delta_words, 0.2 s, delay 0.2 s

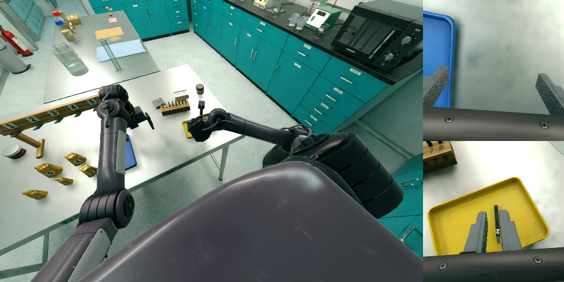R -47 531 450, -4 68 73, 100 1 5, 15. L -334 528 391, -1 100 0, 83 1 56, 110. Camera 581, 0 84 54, 100 0 0

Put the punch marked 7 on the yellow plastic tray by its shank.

R left 16 up 42 away 26 tipnear 6 cw 12 tipleft 4 open 5 L up 1 tipright 1
